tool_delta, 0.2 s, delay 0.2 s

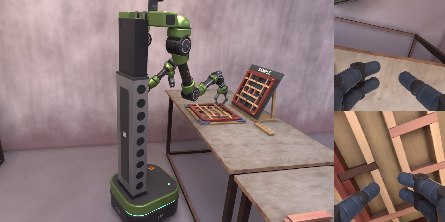R 472 603 1884, -6 100 0, -100 -6 3, 23, tips 0 -21 145, 12 19 146, -12 19 147. L 68 533 2132, 10 99 10, -34 -6 94, 23, tips 0 21 145, 12 -20 147, -12 -19 146. Base. Camera 677, 2 34 94, 100 -5 0

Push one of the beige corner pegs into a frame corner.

R604406495501498525499t500500500i500500500m500499499 L500500500500500500500t500500500i500501500m500500500 B500500500
